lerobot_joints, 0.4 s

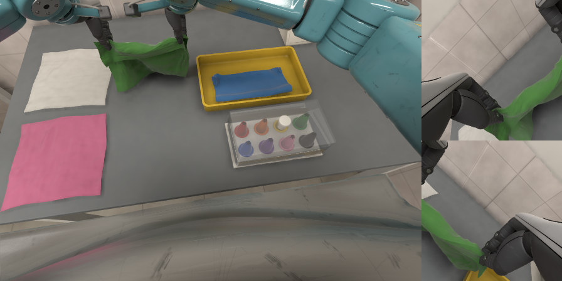R joints 81 10 -76 85 37 -86 70, 578 1 188, 4 0 -100, 100 -1 4, 0, tips 16 34 124, 22 46 124, 5 44 124. L joints 79 41 -74 101 45 -76 59, 580 181 188, 5 0 -100, -100 2 -5, 0, tips 16 -38 125, 21 -50 126, 5 -48 125. Torso joints 333. Base. Head -9 66. Camera 118 -9 546, 40 -6 -91, -15 -99 0
{"right_j1.pos": 81.0, "right_j2.pos": 10.3, "right_j3.pos": -76.1, "right_j4.pos": 84.8, "right_j5.pos": 37.0, "right_j6.pos": -85.9, "right_j7.pos": 70.2, "right_grip.pos": 0, "right_thumb_x.pos": 16.4, "right_thumb_y.pos": 34.0, "right_thumb_z.pos": 123.9, "right_index_x.pos": 21.5, "right_index_y.pos": 46.0, "right_index_z.pos": 124.2, "right_middle_x.pos": 4.6, "right_middle_y.pos": 44.3, "right_middle_z.pos": 124.3, "left_j1.pos": 79.1, "left_j2.pos": 40.8, "left_j3.pos": -73.7, "left_j4.pos": 101.2, "left_j5.pos": 44.8, "left_j6.pos": -75.7, "left_j7.pos": 59.1, "left_grip.pos": 0, "left_thumb_x.pos": 15.7, "left_thumb_y.pos": -37.9, "left_thumb_z.pos": 125.3, "left_index_x.pos": 21.3, "left_index_y.pos": -50.2, "left_index_z.pos": 125.6, "left_middle_x.pos": 5.2, "left_middle_y.pos": -47.9, "left_middle_z.pos": 125.4, "t1.pos": 333.3, "forward.pos": 0.0, "left.pos": 0.0, "turn_left.pos": 0.0, "pan.pos": -8.6, "tilt.pos": 65.8}

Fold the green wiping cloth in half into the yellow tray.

{"right_j1.pos": 84.0, "right_j2.pos": 12.4, "right_j3.pos": -72.9, "right_j4.pos": 90.8, "right_j5.pos": 39.7, "right_j6.pos": -92.0, "right_j7.pos": 70.1, "right_grip.pos": 0, "right_thumb_x.pos": 18.6, "right_thumb_y.pos": 64.4, "right_thumb_z.pos": 110.0, "right_index_x.pos": 17.6, "right_index_y.pos": 26.4, "right_index_z.pos": 113.8, "right_middle_x.pos": 5.1, "right_middle_y.pos": 36.9, "right_middle_z.pos": 119.3, "left_j1.pos": 83.0, "left_j2.pos": 40.4, "left_j3.pos": -71.1, "left_j4.pos": 105.0, "left_j5.pos": 48.5, "left_j6.pos": -82.3, "left_j7.pos": 59.8, "left_grip.pos": 0, "left_thumb_x.pos": 19.4, "left_thumb_y.pos": -73.2, "left_thumb_z.pos": 107.7, "left_index_x.pos": 18.4, "left_index_y.pos": -27.0, "left_index_z.pos": 113.9, "left_middle_x.pos": 4.9, "left_middle_y.pos": -37.0, "left_middle_z.pos": 118.9, "t1.pos": 333.2, "forward.pos": 0.0, "left.pos": -0.1, "turn_left.pos": 0.0, "pan.pos": -8.6, "tilt.pos": 65.8}
